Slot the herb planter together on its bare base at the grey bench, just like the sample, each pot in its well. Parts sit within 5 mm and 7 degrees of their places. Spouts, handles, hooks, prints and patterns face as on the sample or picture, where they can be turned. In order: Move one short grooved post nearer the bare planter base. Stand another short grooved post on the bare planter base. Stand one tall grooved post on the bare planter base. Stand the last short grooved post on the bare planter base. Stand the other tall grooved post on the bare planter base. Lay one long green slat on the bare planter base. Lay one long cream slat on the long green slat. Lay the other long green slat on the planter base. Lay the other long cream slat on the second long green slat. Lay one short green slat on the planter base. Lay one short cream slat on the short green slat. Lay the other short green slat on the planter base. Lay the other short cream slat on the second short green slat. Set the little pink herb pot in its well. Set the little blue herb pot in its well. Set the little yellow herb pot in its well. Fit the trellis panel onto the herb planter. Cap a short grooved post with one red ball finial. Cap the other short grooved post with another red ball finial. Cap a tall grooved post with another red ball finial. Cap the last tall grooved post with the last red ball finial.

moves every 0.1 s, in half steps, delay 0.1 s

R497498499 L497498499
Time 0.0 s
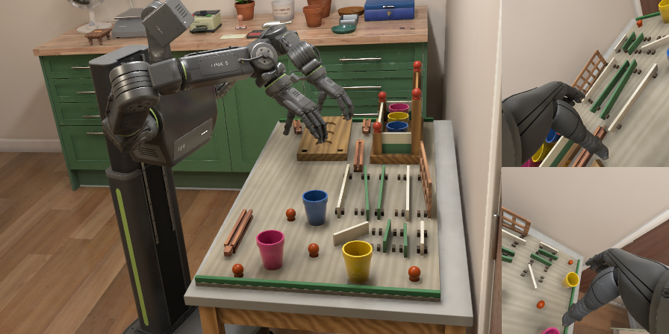C524 R520634596500600500586500450080t513490603i518589604m503590605r489590602l476588586e428591581 L546663698500600500413500550081t513510603i518411604m503410605r489410602l476412586e509624784

R497496499 L497496499
R497488499e503490501 L497488499e502488499
R496478502e502478499 L498476501e502476499
R496464502e502464499 L498464501e502464499
R496454500e502456499 L496454502e502454499
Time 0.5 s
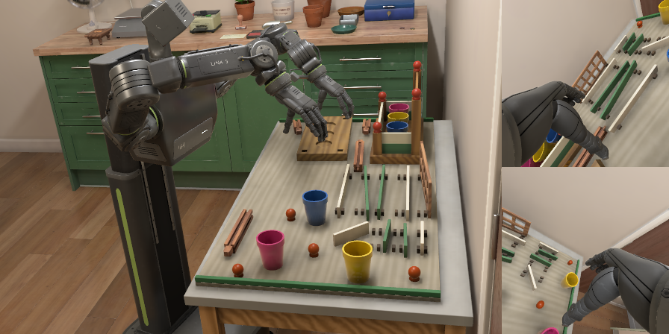C524 R520632596500600500586500450080t513490603i518589604m503590605r489590602l476588586e428588581 L546661698500600500413500550081t513510603i518411604m503410605r489410602l476412586e509621784

R497442499e503450501 L496442500e501446497
R497434499e502446504 L497432499e501442497
R497438499e502448504 L497436499e501444497
R497448499e503452501 L497446499e501450497
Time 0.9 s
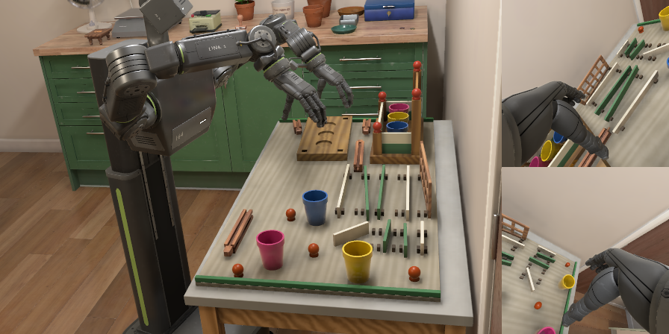C524 R520623596500600500586500450080t513490603i518589604m503590605r489590602l476588586e428581581 L546652698500600500413500550081t513510603i518411604m503410605r489410602l476412586e509614784

R498452501e502454499 L497452499e502452499
R498454501e502454499 L498454501e502452499
R497450499e502452499 L498452501e502450499
R496448500e502450499 L496448502e502448499
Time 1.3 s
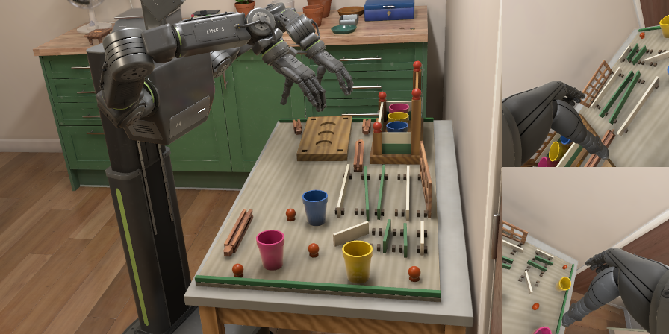C524 R520614596500600500586500450080t513490603i518589604m503590605r489590602l476588586e428572582 L546643698500600500413500550081t513510603i518411604m503410605r489410602l476412586e509605784

R496444500e502448499 L496446500e501444497
R496446500e503448501 L497444499e501444497
R497450499e503450501 L497448499e501448497
R497450499e503452501 L497448499e501450497
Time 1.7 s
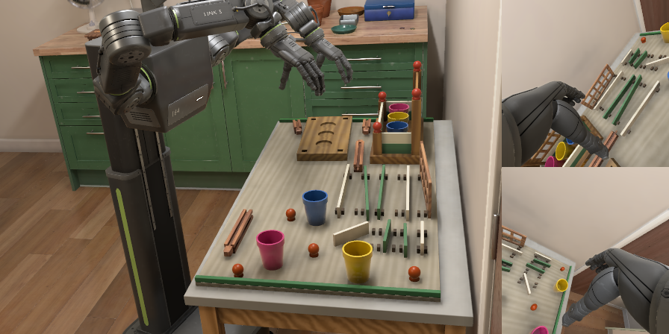C524 R520603596500600500586500450080t513490603i518589604m503590605r489590602l476588586e427561582 L546632698500600500413500550081t513510603i518411604m503410605r489410602l476412586e509593784

R498452501e503454501 L497452499e502452499
R496454502e502454499 L497454499e502452499
R496452500e502452499 L498452501e502450499
R497450499e502450499 L496450502e502448499
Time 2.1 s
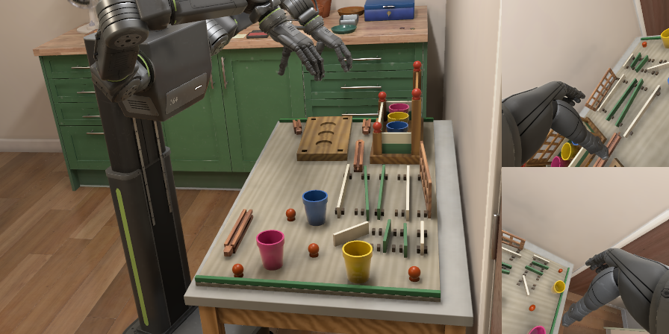C524 R520595596500600500586500450080t513490603i518589604m503590605r489590602l476588586e427552581 L546624698500600500413500550081t513510603i518411604m503410605r489410602l476412586e509585784

R497446499e503448501 L496446500e502446499
R497446499e503450501 L496446500e501446497
R496448500e502452499 L497448499e501448497
R496454500e502454499 L497454499e502450499
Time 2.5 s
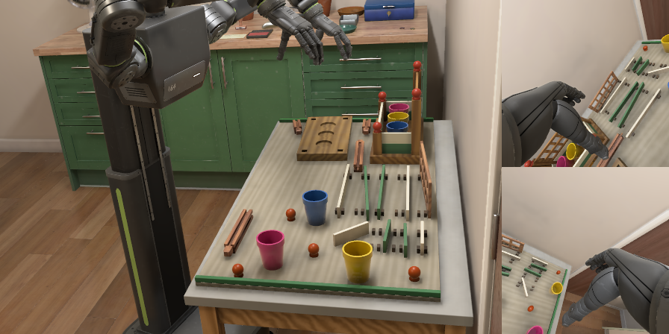C524 R520587596500600500586500450080t513490603i518589604m503590605r489590602l476588586e428545582 L546616698500600500413500550081t513510603i518411604m503410605r489410602l476412586e509578784

R496462500e504454498 L497462499e502454499
R497474499e504466498 L497474499e502464499
hold
hold
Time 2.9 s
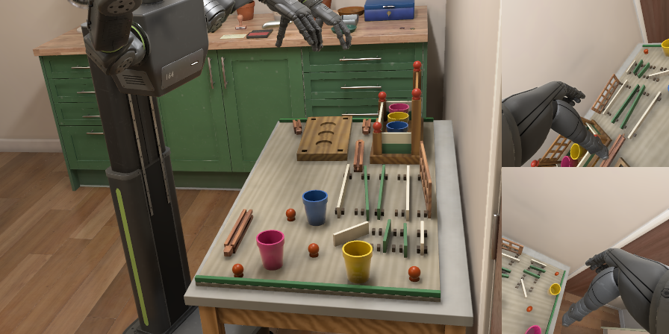C524 R520579596500600500586500450080t513490603i518589604m503590605r489590602l476588586e428536581 L546609698500600500414500550081t513510603i518411604m503410605r489410602l476412586e509569784

hold
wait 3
Lr500501500
Li501500500m501500500r500517501l501507503
Li502500500r501544490l503531505
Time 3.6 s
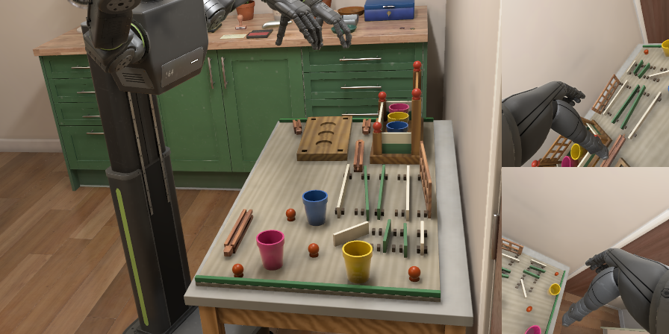C524 R520579596500600500586500450080t513490603i518589604m503590605r489590602l476588586e428536581 L546609698500600500413500550081t513510603i518411604m503410605r489410602l476412586e509569784

Lm502500500r502553464l506551488
Lr502536457l505545464
Ll505522461
hold
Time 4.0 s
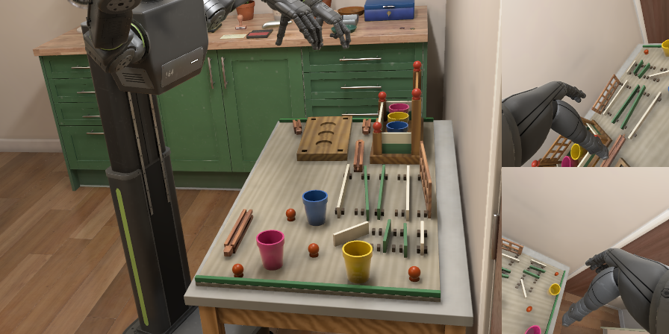C524 R520579596500600500586500450080t513490603i518589604m503590605r489590602l476588586e428536581 L546609698500600500413500550081t513510603i520411604m505410605r491467565l483467565e509569784

hold
R486514493500494500500 Lr500500496l500500498
R475534485500488500500 Ll500500499
R460560475500480500500 Lr500500498
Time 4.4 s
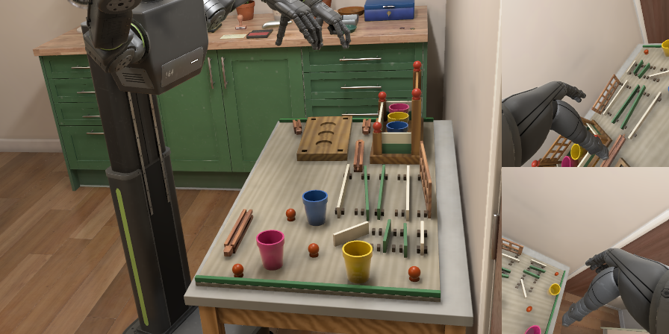C524 R519580596500600500587500450080t513490603i518589604m503590605r489590602l476588586e427537581 L546609698500600500413500550081t513511603i520411604m505410605r492467559l482467551e509569784

R449580466502474499500 Lr500500499
R442592461502470499500e438560447
R439596458500468500500e436562452
R439596460500468500500e434566458
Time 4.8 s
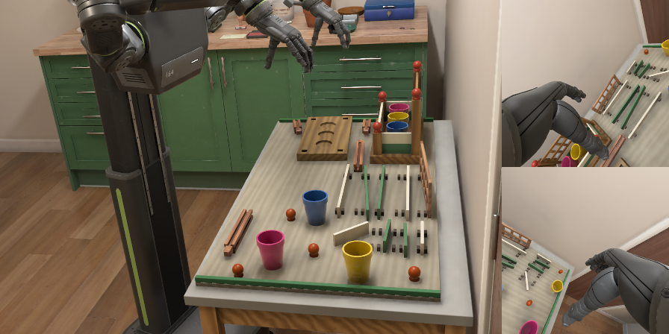C524 R512593591500600500593500464080t513490603i518589604m503590605r489590602l476588586e418545572 L546609698500600500413500550081t513511603i520411604m505410605r492467556l482467550e509569784

R440596462500466500500e434570462
R440598462500466500500e436580466
R439598460500468500500e436582472
R439598460500468500500
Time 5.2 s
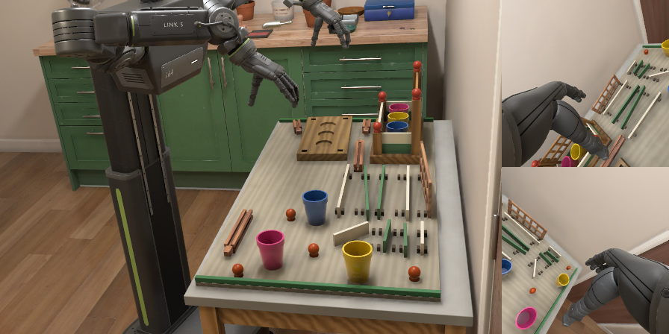C524 R500613583500600500599500486080t513490603i518589604m503590605r489590602l476588586e403562564 L546609698500600500413500550081t513511603i520411604m505410605r492467556l482467550e509569784

R439596460500468500500
R442596461500468500500e446570492
R445590462500470500500
R453576469500474500500
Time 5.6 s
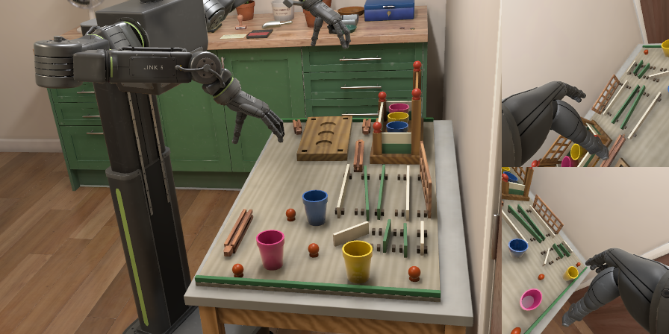C524 R490630575500600500600500506080t513490603i518589604m503590605r489590602l476588586e393574562 L546608698500600500413500550081t513511603i520411604m505410605r492467556l482467550e509569784

R465556477500480500500
R479532488
L499498503
hold
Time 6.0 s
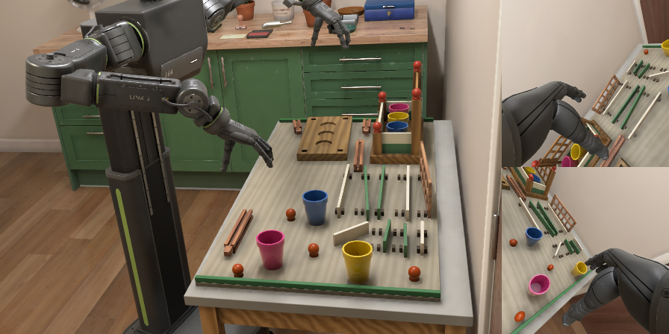C524 R484640571500600500599500517080t513490603i518589604m503590605r489590602l476588586e390577563 L546608698500600500413500550081t513511603i520411604m505410605r492467556l482467550e509569784

hold
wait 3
R497498503
R497496503
hold
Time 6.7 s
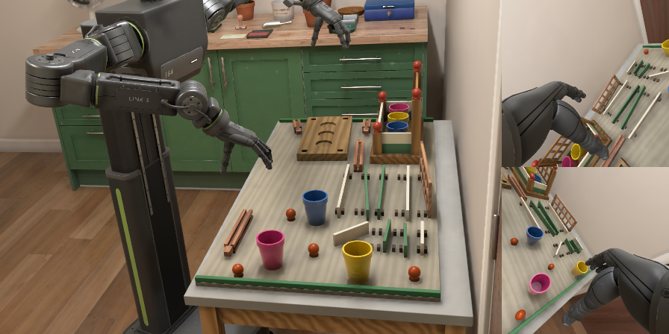C524 R484640571500600500599500517080t513490603i518589604m503590605r489590602l476588586e389578563 L546608698500600500413500550081t513511603i520411604m505410605r492467556l482467550e509569784

hold
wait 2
L501502502
L509510500498496501500
L524522500497494499500
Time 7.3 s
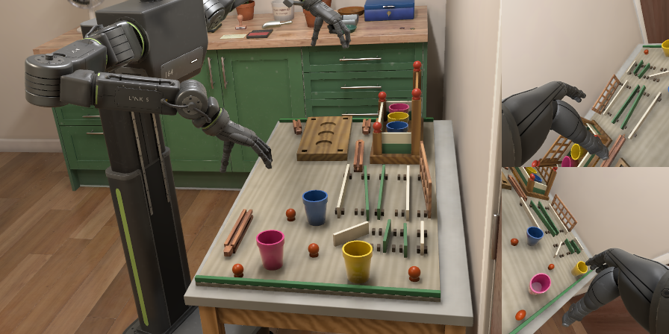C524 R484639571500600500599500517080t513490603i518589604m503590605r489590602l476588586e389578563 L546608698500600500413500550081t513511603i520411604m505410605r492467556l482467550e509569784

L539536499496490500500e515518489
L554552502494486501500e518528487
L562570506494482501500e518530487
L568586513496480500500e518532487
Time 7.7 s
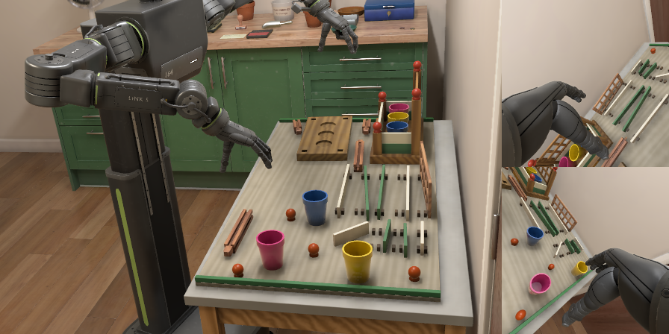C524 R484640571500600500599500517080t513490603i518589604m503590605r489590602l476588586e389578563 L552614697499600498411500545081t513511603i520411604m505410605r492467556l482467550e511571782

L569600521497480497500e518542487
L566612529497480499500e517550490
L560624538499482498500e514550491
Re502498499 L550630545501482497500e507552492
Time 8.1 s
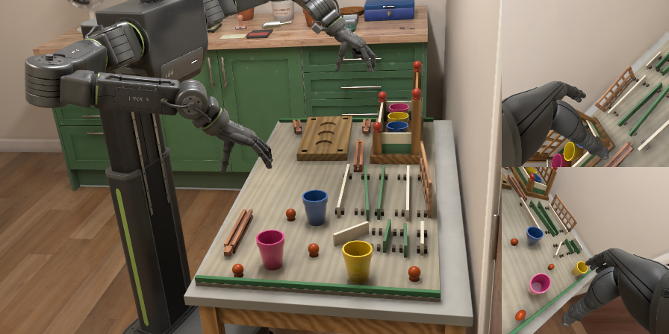C524 R484639571500600500599500517080t513490603i518589604m503590605r489590602l476588586e389578563 L565631700499600495406501534081t513511603i520411604m505410605r492467556l482467550e514578780

L537626551504484498500e502552495
L525618554504486498500e499546498
R496500502 L515604552506490499500e497540499
L507586548505492497500e497532499
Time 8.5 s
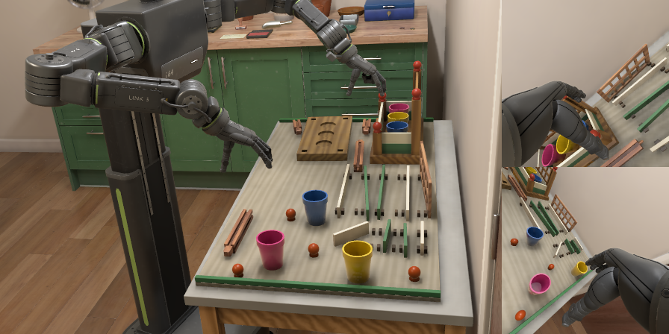C524 R484639572500600500599500517080t513490603i518589604m503590605r489590602l476588586e389577563 L573654708499600497403500525081t513511603i520411604m505410605r492467556l482467550e515587779

L502564537e497526499
L498540525502496499500e499516498
Le501508497
hold
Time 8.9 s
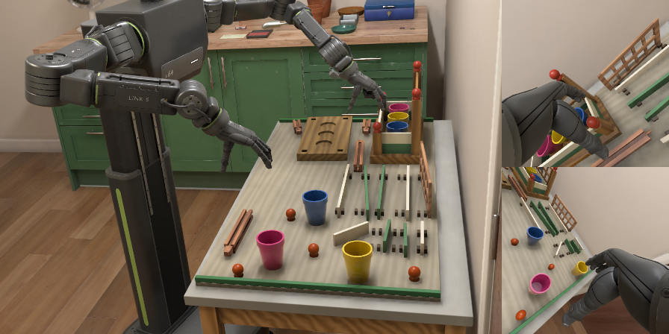C524 R484640572500600500599500517080t513490603i518589604m503590605r489590602l476588586e389577563 L574667715500600499402500521081t513511603i520411604m505410605r492467556l482467550e514592779

hold
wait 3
L496498502
hold
hold
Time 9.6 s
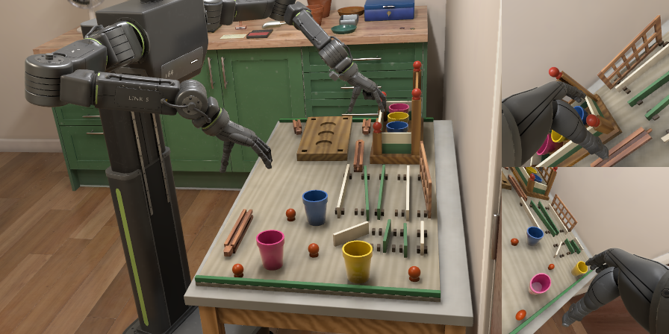C524 R484640572500600500599500517080t513490603i518589604m503590605r489590602l476588586e389577563 L574668716500600500402500521081t513511603i520411604m505410605r492467556l482467550e514592779

hold
L485480511t500497501i500506501m500503500
L472458526501500497500t500492501i500511501m500508500
L456432547500500496500t500488501i500514501m500512500
L444420565499500494500t500488500i500512500m500512500
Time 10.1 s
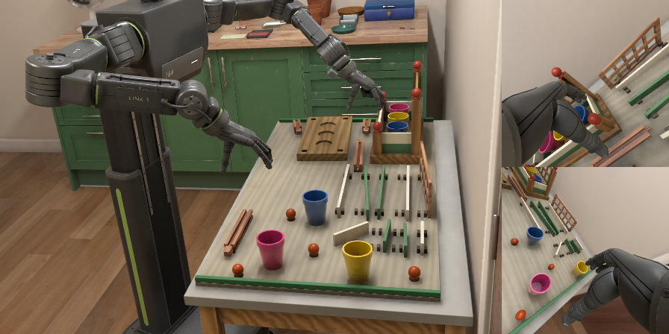C524 R484640571500600500599500517080t513490603i518589604m503590605r489590602l476588586e389577563 L572665717500600500402500521079t513507604i520417605m505414605r492467556l482467550e512590782

L447416586499500494500t500489500i500511500m500512500
L455424602499500494500t500488500i500511500m500512500
L468442616499500494500t500488500i500505500m500512500
L481460626497500495500t500495500i500505500m500505500
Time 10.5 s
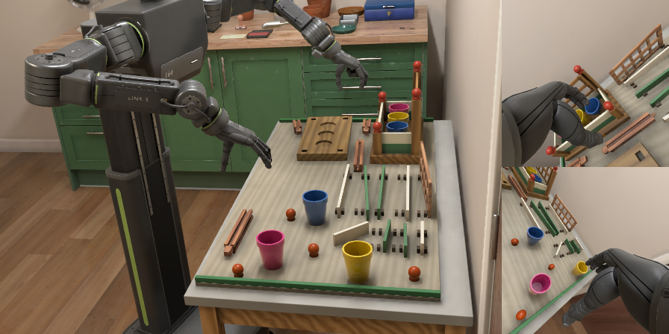C524 R484639572500600500599500517080t513490603i518589604m503590605r489590602l476588586e389577563 L564651731505600499402505521049t513492605i520433606m505429605r492467556l482467550e497584795

L494482630497500495500t500496500m500505500
L506502632499500494500t500497500m500502500
L516528629499500494500t501483496i500509498m500509497r500500498l500500498
L526548622499500494500t500499500i500501500m500501500r500500499l500500499
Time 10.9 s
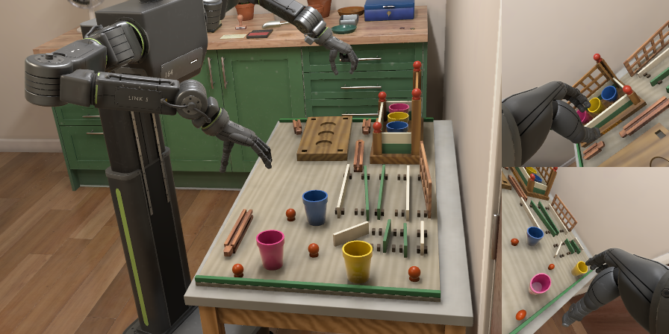C524 R484639572500600500599500517080t513490603i518589604m503590605r489590602l476588586e389577563 L563647757509600498403509521034t513484605i520438606m505438605r492467556l482467550e478577803

L533566610498500492500t500502500l500500501
L538582597500500491500l500500501
L540596581501500493500
L540602567499500494500
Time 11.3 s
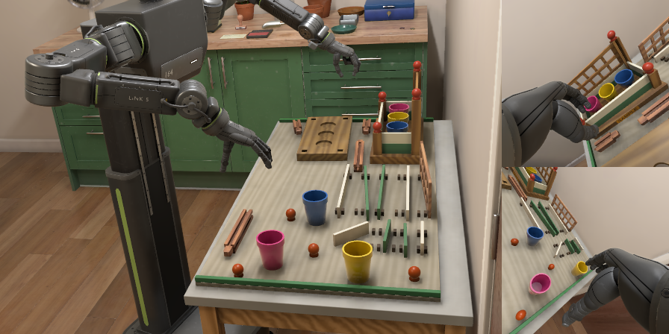C524 R484640572500600500599500517080t513490603i518589604m503590605r489590602l476588586e389577563 L569659776513599497403514521032t513483604i520438606m505438605r492467555l482467550e484578801

L533594548
L528580531500500496500
L524566520500500496500e548544471
L526564519e565534459
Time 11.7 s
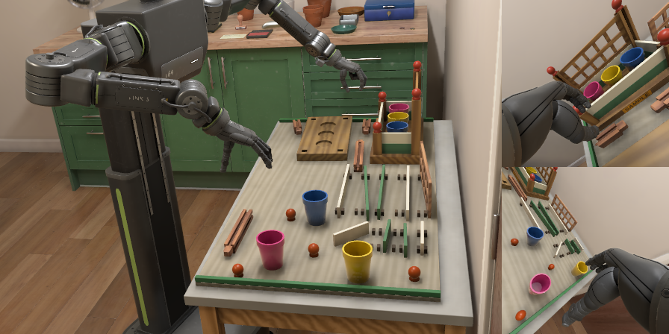C524 R484640572500600500599500517080t513490603i518589604m503590605r489590602l476588586e389578563 L575676784515599496404516521032t513483604i520438606m505438605r492467555l482467550e494586796

L535580523502498495500e603534428
L540596524501498493500e612560404
L541586516503500492500e588576409
L523572507502500495500e546576432
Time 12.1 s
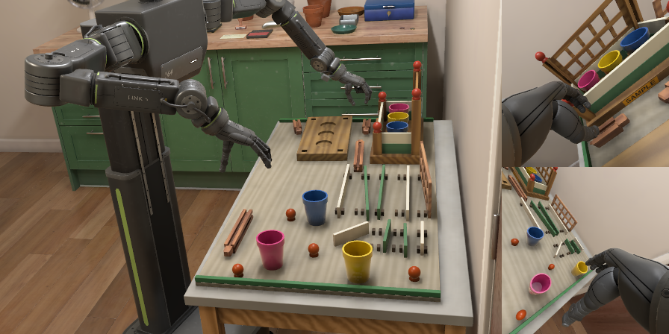C524 R484639572500600500599500517080t513490603i518589604m503590605r489590602l476588586e389577563 L580689787518598495404519521032t513483604i520438606m505438605r492467555l482467550e507592786

L507544501e518552463
hold
hold
hold
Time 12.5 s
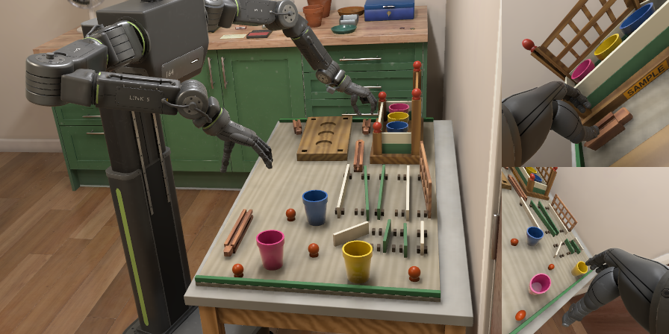C524 R484639572500600500599500517080t513490603i518589604m503590605r489590602l476588586e389577563 L584698789521598496404521521032t513483604i520438606m505438605r492467555l482467550e513602778

hold
hold
L497514499498500501500
L495530498e500538485
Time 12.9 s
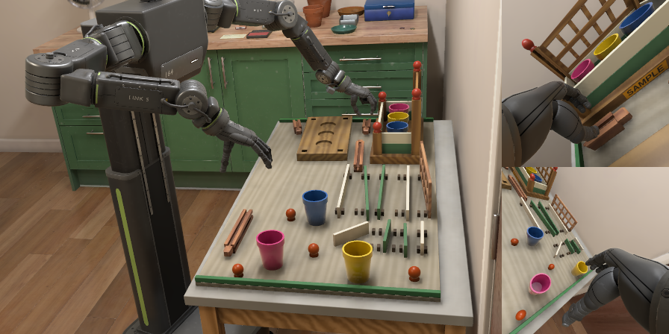C524 R484640572500600500599500517080t513490603i518589604m503590605r489590602l476588586e389577563 L584699788520598496404521521032t513483604i520438606m505438605r492467555l482467550e513602777

L497542497e496556478
L497546499e492564473
L498540501
L496532500
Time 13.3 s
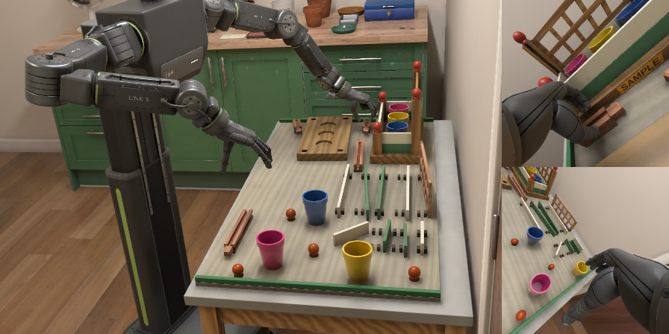C524 R484639572500600500599500517080t513490603i518589604m503590605r489590602l476588586e389577563 L584705788520598495404520521032t513483604i520438606m505438605r492467555l482467550e512610774

L497518499
hold
hold
hold
